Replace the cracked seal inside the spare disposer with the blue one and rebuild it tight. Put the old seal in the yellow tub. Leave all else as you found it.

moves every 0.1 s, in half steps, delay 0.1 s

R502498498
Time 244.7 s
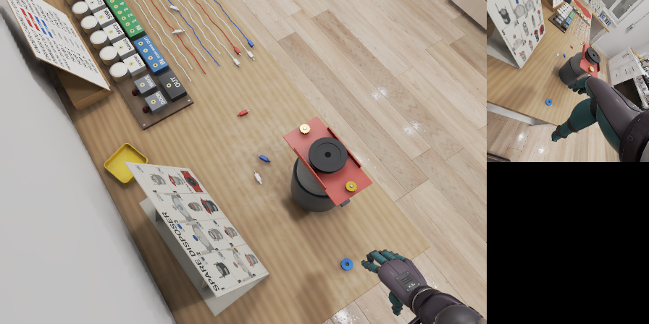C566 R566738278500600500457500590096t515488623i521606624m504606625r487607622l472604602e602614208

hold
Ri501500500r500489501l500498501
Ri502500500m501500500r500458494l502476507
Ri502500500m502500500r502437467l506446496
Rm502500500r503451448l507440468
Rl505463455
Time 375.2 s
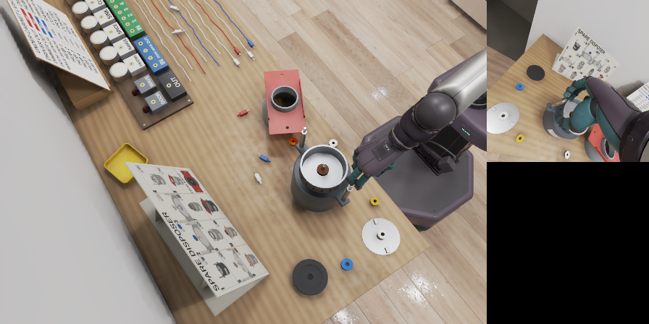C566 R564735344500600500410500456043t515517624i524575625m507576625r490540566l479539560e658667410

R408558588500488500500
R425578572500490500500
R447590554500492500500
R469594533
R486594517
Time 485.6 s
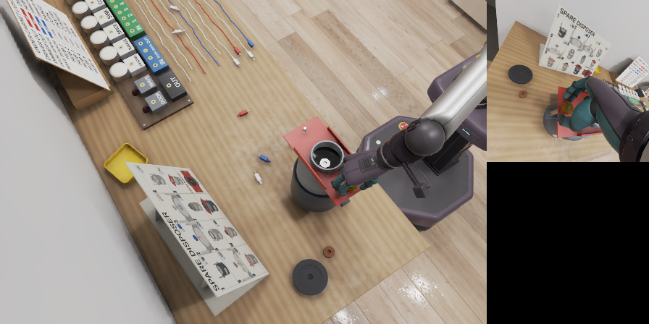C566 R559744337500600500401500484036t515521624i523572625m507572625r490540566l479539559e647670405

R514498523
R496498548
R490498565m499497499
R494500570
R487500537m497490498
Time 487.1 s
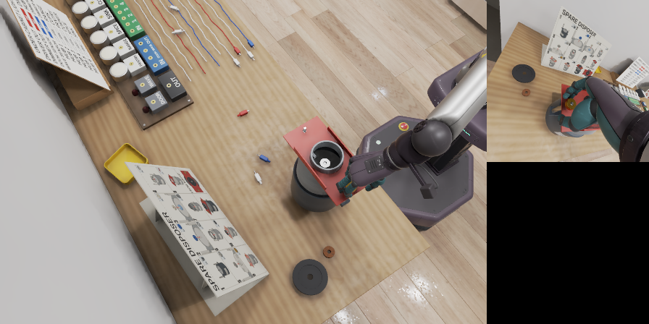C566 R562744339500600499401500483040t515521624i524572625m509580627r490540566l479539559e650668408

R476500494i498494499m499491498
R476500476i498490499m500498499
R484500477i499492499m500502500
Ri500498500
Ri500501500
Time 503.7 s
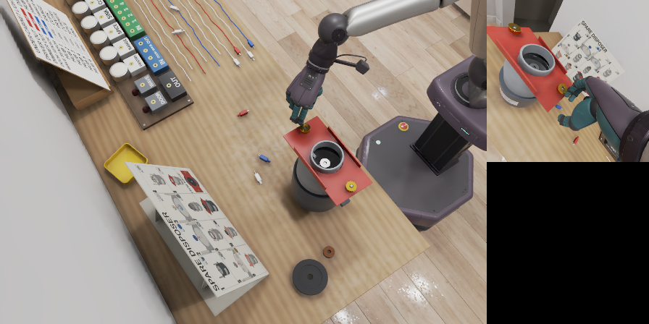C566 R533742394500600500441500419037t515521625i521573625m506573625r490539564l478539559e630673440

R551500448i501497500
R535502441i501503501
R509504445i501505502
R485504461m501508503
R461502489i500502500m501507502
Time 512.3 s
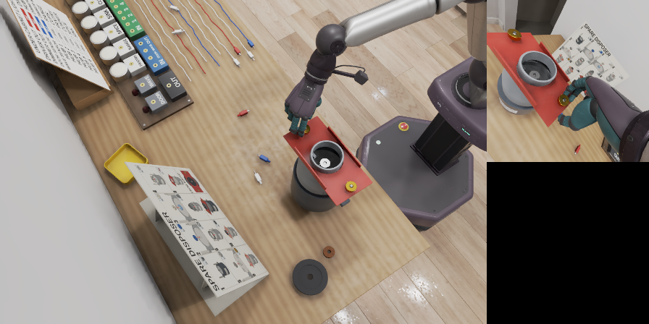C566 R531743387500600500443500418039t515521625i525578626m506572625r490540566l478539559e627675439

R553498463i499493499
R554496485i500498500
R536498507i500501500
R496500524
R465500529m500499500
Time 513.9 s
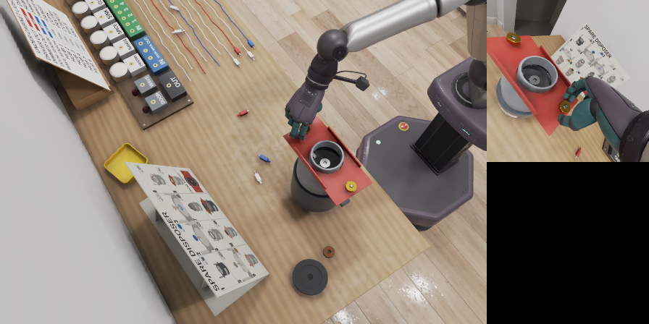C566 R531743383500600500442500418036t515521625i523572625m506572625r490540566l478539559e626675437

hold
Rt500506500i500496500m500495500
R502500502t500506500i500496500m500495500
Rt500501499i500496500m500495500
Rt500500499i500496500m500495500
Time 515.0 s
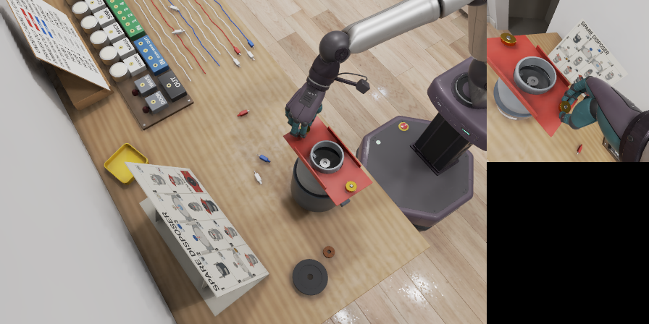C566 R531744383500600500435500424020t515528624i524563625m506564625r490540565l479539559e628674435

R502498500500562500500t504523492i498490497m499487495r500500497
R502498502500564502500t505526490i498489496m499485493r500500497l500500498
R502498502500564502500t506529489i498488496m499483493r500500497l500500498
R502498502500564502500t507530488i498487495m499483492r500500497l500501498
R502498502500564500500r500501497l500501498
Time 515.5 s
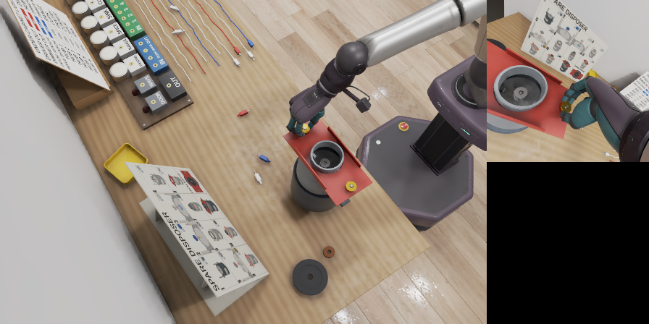C566 R532744382500600500409500458018t513529624i524561625m506564625r490540561l479540555e636670426

R502498502500560500500l500501498
R502496502500544500500
Rt510529488m499482492r500501498l500501498
hold
hold
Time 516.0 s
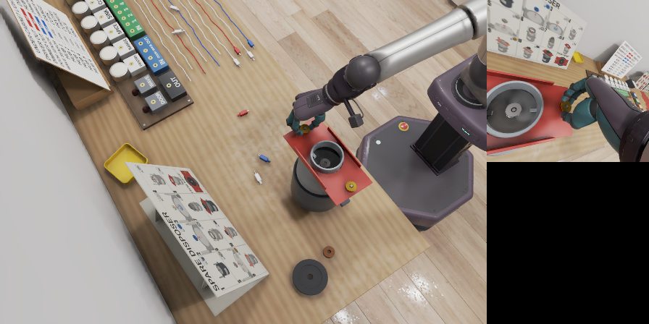C566 R532744382500600500400500493017t511530623i525561625m506564625r490541557l478541552e639670418

R500498502t511529488i496487495r499502499
hold
hold
hold
Rt508523492i498489496m501487494
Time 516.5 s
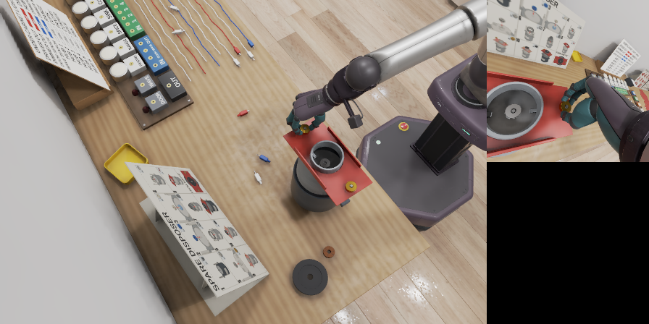C566 R532744383500600500400500494017t513530624i524561625m505563625r490543556l478542551e639670418

R502498502500500500500t503508498i499496499m500496498
Rt500499500i500501500m500501500
R502496502500496500500t500497500i500503500m499503500
R502498502500476500500t501496500i500505500m500504500
R502498502500452500500t502492500i500510500m501509500r500498504l500498504
R502498502500434500500t502494500i499508500m501507500r500499504l500499503
R500498502500426500500i499504500m501504500r500498507l501498506
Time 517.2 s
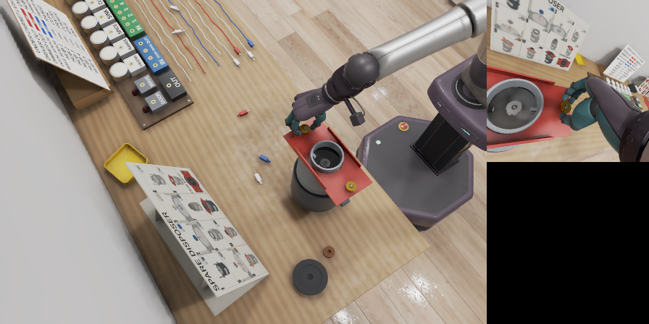C566 R532744383500600500403501478033t513523624i525570625m505571625r490542558l478540553e638670422

R500498502498422500500t501500500m501500500r500500504l501499504
R502498502498422500500r500500503l500500503
R502498502498420502500r500500502l500500502
R502498502498424502500r500500502
R500498502498446500500
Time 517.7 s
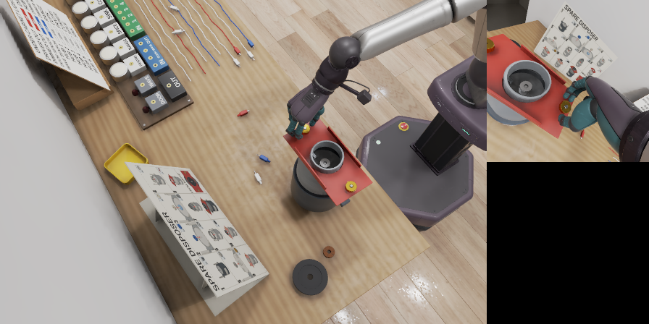C566 R532744383501600501425501434036t515521624i524572625m506572625r490541564l478539558e631672432

R500496502498470500500r500500501l501500501
Rr500499501
R504498500
hold
hold
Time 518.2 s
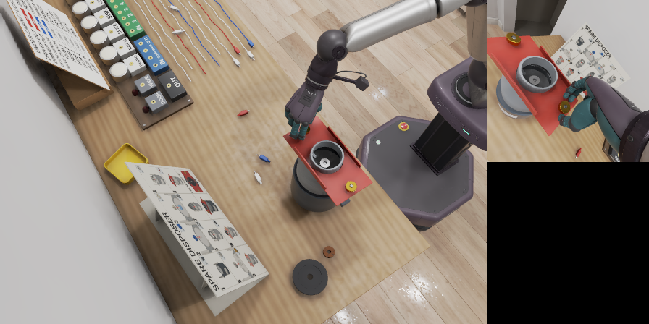C566 R531743383500600500443500418036t515521624i524572625m506572625r490540566l479539560e626675436

R502502500t500504501i500496501m500495500
R502504500
Rt500504500i500495500m500495500
Rt500506500i500493500m500495500
Ri500494500m500495500
Rt500505500i500494500m500495500
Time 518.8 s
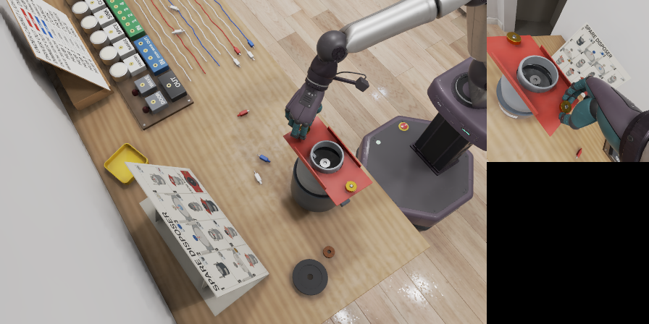C566 R532744383500600500443500418024t515526625i524566626m506566625r490540566l479539560e626675436

Rt500502499i500498499m500499499
R502498502500504500500t501514496i499493498m500494497r500500499l500500499
R502498502500520500500t503526491i498488496m499488495r500500497l500500497
R502498502500540500500t503529489i497486495m499486494l501500497
R502498500500554500500t502523492i498489496m499489495r500500497
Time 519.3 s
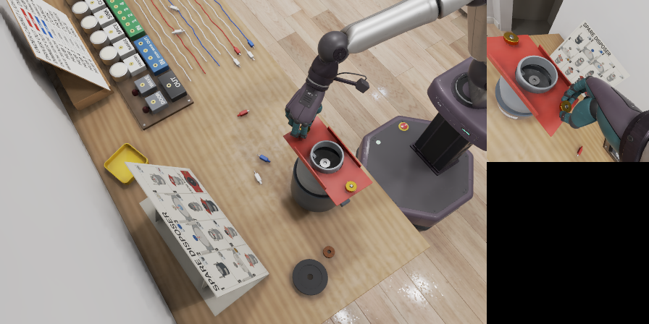C566 R532744383501600500438500422018t514529624i524562626m506564625r490540564l479539558e627675436

R502498502500560500500t504524492i498488496m500488495r500500497l501501498
R500496502500562502500t507527490i498487495m500486494l501500498
R500496502500564502500t509530488i497486495m500485493r500500497l500500498
R500496502500564502500t511531487m499484493l500500498
R500496502500564500500r500501497l500500498
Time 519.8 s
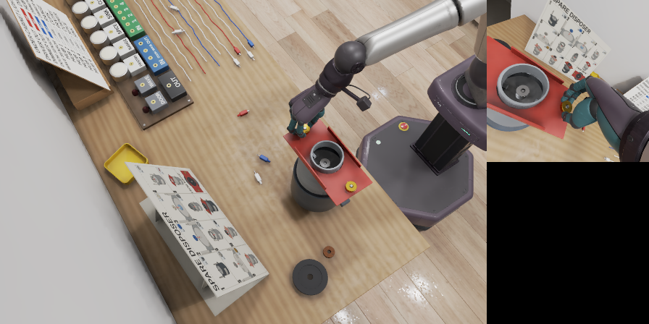C566 R532744382500600500411500454017t510530624i525560625m507564625r490540560l479539554e635671428

R500496504500564500500t512531487l500501498
R500496504502562500500
R500496504502544502500t513531487i496486494r500501499l500501499
hold
R502496504500510500500t515531487m499483492r500501499l500501499
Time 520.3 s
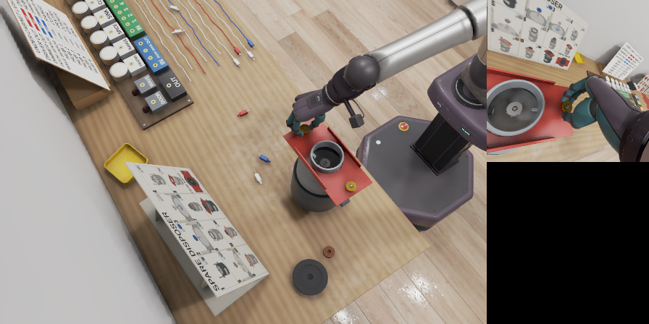C566 R532744382500600500400500491016t509531623i525560625m506564625r490541557l478541552e639670418

hold
hold
Rt516531487i495485494r499501499
hold
hold
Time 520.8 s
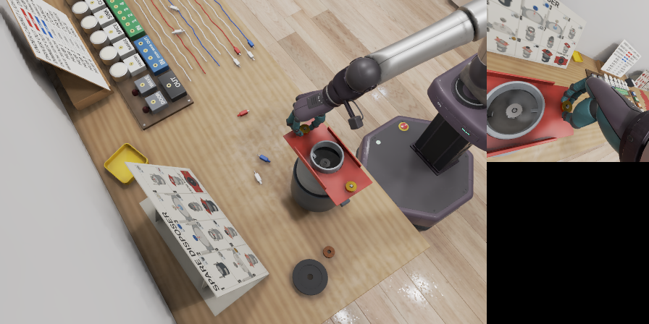C566 R532744382500600500400500493016t510531624i525561625m505564625r490542556l478542551e640670417

R502498502500500500500t517531486r500501500
hold
hold
hold
R502498502500500500500
hold
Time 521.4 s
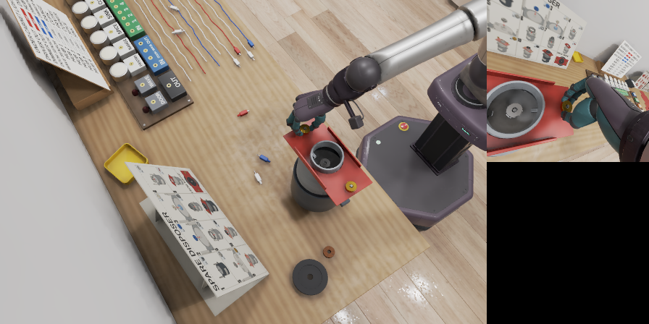C566 R532744382500600500400500492017t512531624i524561625m505564625r490543556l478542551e640670417

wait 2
R500498504500504500500t512523492i498488495m501488495
R500494504t504507499i499496499m500496499
R500476504t500499500i500501500m500501500
R502458502t500497500i499504500m499503500
R501444488t501495500i499506500m500505500
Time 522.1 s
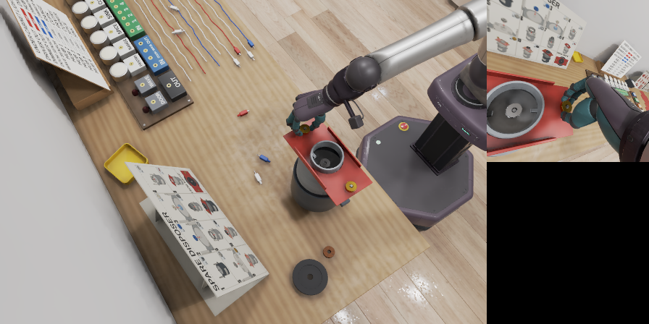C566 R532744382500600500400500492020t512529624i525563626m505565626r490543556l478542551e640670417

R505448466t502483500i499518500m500517500r500500503l500500503
R504464432500498498500t502474500i500527500m501527500r500498506l500499503
R504478406500494498500t502468499i500533499m501534499r500496505l501498506
R504490382500492500500t501475498i500524498m501524499r500498505l501499503
R506496368500492500500t501486498r500499504l500500503
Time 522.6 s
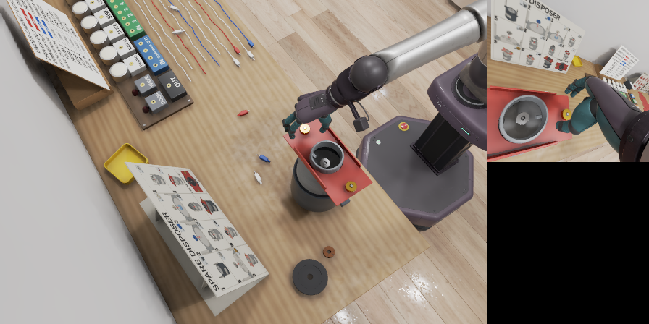C566 R532735374501600500400501492076t514502625i524593626m505594626r490541561l478540555e639670415

R506502358500490500500i500504499r500501503l500500502
R507504356500490500500r500500502
R507506356498490502500
R506510358498490502500l501500501
R506518364498488500500
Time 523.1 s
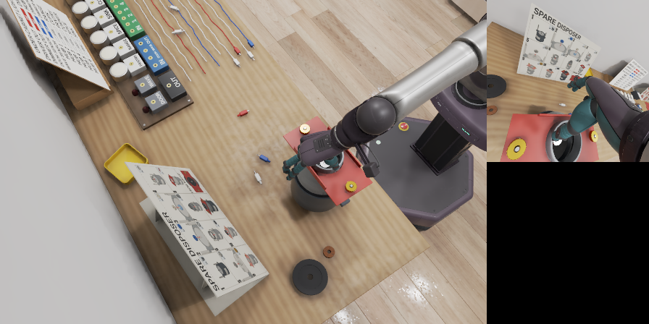C566 R533735342500600500401500485096t515488623i524606624m506606625r490540566l478540558e631679399

R505530370500488500500l500499501
R506552384500488500500
R505574398500488500500
R504598412498488500500
R503612422498488502500l501500500
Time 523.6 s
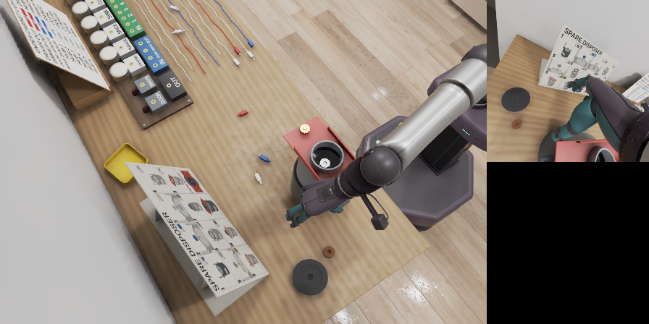C566 R534743318501600501403501477096t515488623i524606624m506606625r490540566l478539560e625689387

R504622428498490502500
R504626432498490502500
R504628434498490500500
R501626438500490500500
R503620444500492500500
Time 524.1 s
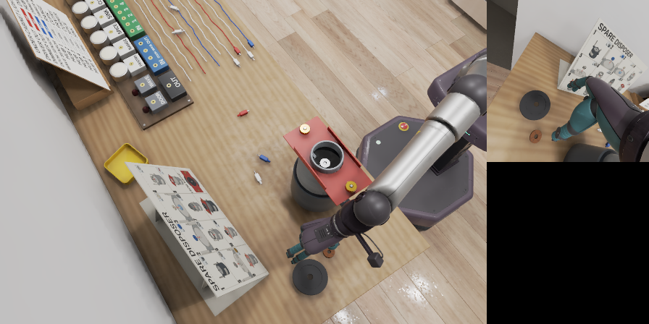C566 R534768302500600500405500470096t515488623i524606624m506606625r490540566l479539560e621703377

R504610452500494500500
R503594468498496500500
R502574482498496502500
R501546492
hold
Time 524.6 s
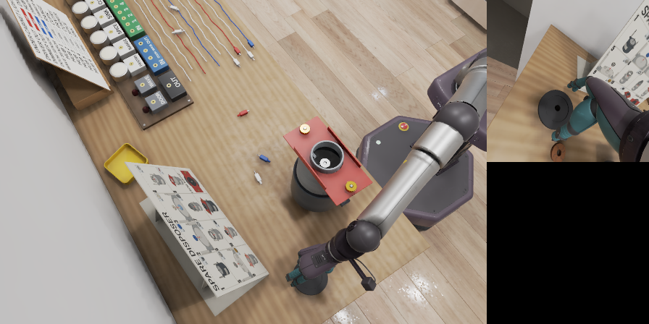C566 R534790293501600500406501466096t515488623i524606624m506606625r490540566l479539560e618718370

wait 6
R500496504
hold
hold
R502498504
hold
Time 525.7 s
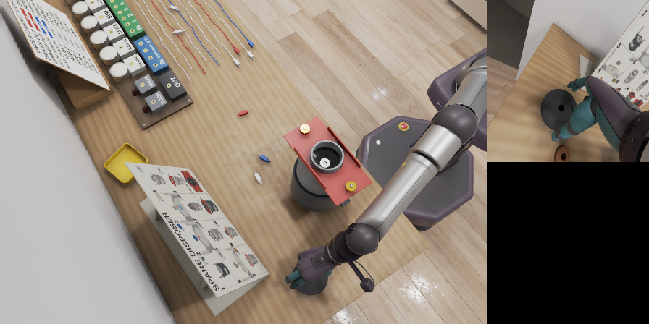C566 R534793293500600500406500465096t515488623i524606624m506606625r490540566l479539560e617719369

R502500504
R502508502
R502516502
R502524500
R502524502
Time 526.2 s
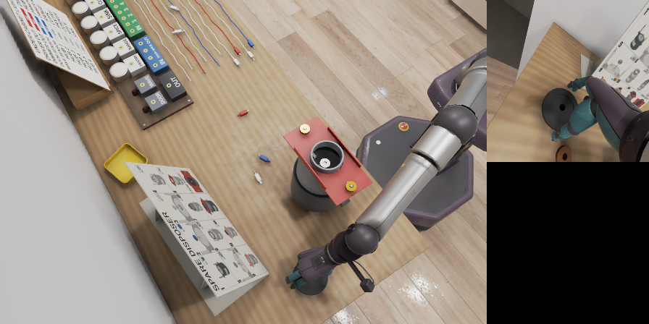C566 R534794293500600500406500465096t515488623i524606624m506606625r490540566l479539560e617719369

hold
hold
R500500502
hold
hold
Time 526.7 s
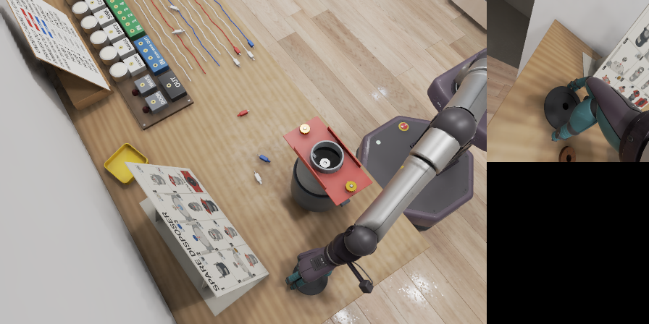C566 R534797292500600500406500465096t515488623i524606624m506606625r490540566l479539560e617721368

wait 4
Rt500506501i500495501m501495500
Rt500511501i500491501m501494500
Rt500510501i500492501m500494500
Rt500505502i500497501m500498501
Rt500510502i499493502m500494501r500500499l500500499
